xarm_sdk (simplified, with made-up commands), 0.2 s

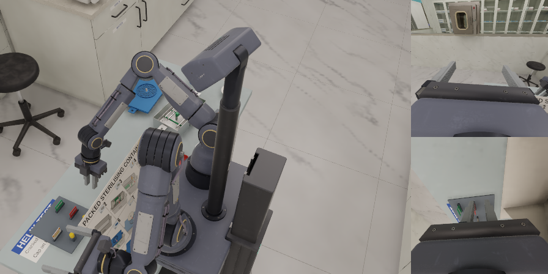R 447 65 113, 1 24 -97, -100 4 0, 24. L 249 415 418, 99 15 -7, 15 -98 -10, 110. Base. Camera -220 701 1421, 22 -61 -76, -91 -40 6
right.set_servo_cartesian([446.7, 65.5, 113.1, 179.7, 14.0, -92.5])
right.set_gripper_position(182)
left.set_servo_cartesian([249.2, 415.0, 418.2, -126.5, -83.1, -44.9])
left.set_gripper_position(850)
base.move(0.0, 0.0, 0.0)

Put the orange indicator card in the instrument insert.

right.set_servo_cartesian([456.2, 119.6, 112.2, 179.7, 16.7, -91.5])
left.set_servo_cartesian([249.3, 415.4, 418.1, -125.9, -83.1, -45.6])
base.move(-0.2, -0.1, 0.0)
